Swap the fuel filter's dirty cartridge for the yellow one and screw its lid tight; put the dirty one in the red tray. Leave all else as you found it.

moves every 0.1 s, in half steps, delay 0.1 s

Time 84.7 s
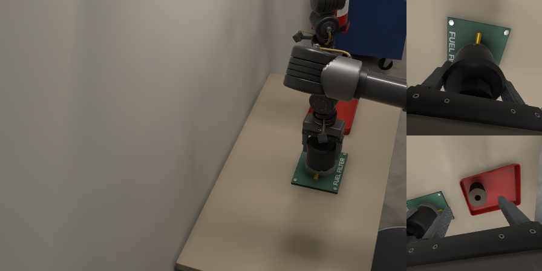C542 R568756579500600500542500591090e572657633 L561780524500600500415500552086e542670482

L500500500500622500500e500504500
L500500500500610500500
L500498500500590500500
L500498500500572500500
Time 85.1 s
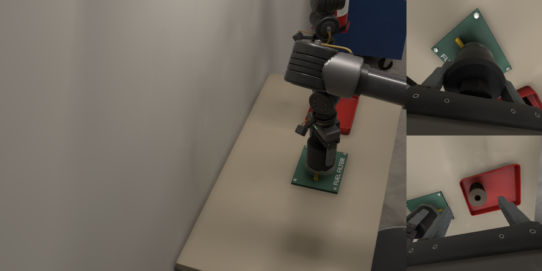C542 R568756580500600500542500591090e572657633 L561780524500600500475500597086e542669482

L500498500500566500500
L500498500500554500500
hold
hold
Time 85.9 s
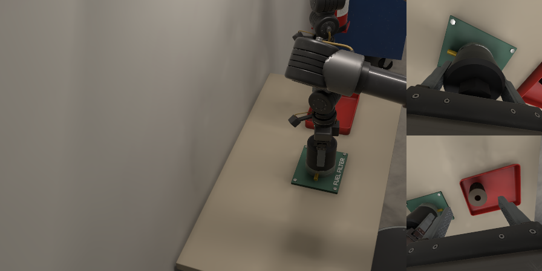C542 R568756580500600500542500591090e572657633 L561780524500600500520500598087e543668483

hold
L503498499500506500523
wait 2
L500500500
hold
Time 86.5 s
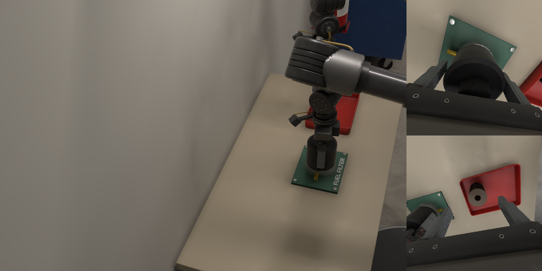C542 R568756580500600500542500591090e572657633 L561780524500600500521500598102e543667483

hold
L500488500
L500466500
L500440500
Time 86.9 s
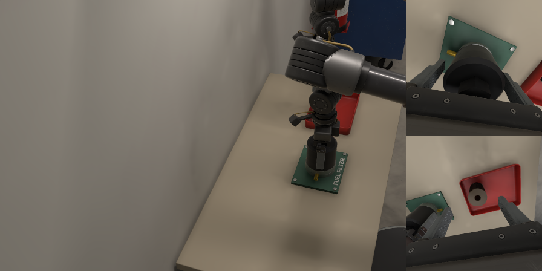C542 R568756580500600500542500591090e572657633 L561780524500600500523500597110e543667484

L501418498
L509406489
L521398473
L535402456
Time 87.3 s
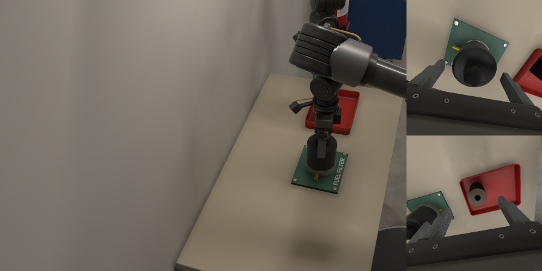C542 R568756580500600500542500591090e572657633 L561766523500600500523500597110e545655480

L543406442e533412440
L543420442
L538438451
L525462468
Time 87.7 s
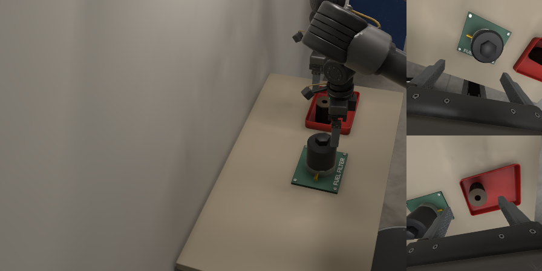C542 R568756579500600500542500591090e572657633 L568748514499600500523500597110e551639469

L511482486
L502494497
hold
hold
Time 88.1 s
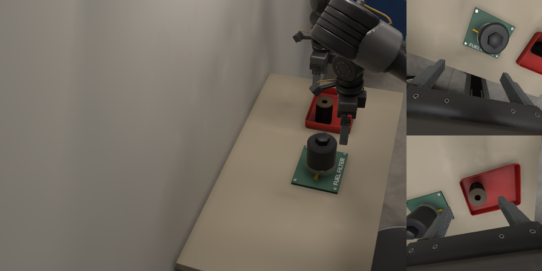C542 R568756579500600500542500591090e572657633 L572743510500600500523500597110e553635464

hold
hold
hold
hold
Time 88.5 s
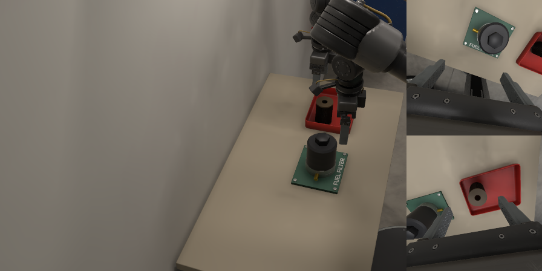C542 R568756579500600500542500591090e572657633 L572743510500600500523500597110e554635464

hold
hold
hold
hold
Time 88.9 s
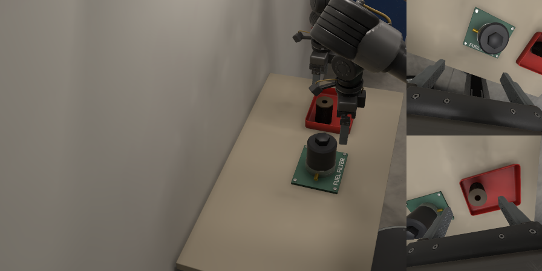C542 R568756580500600500542500591090e572657633 L572743510500600500523500597110e553635464

hold
hold
hold
hold
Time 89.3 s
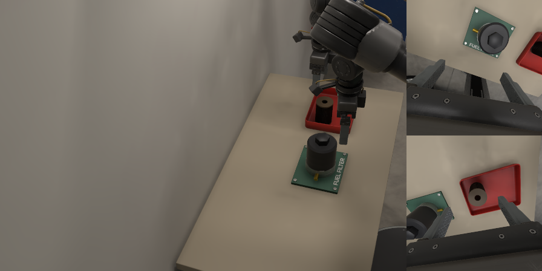C542 R568756579500600500542500591090e572657633 L572743510500600500523500597110e553635464

done
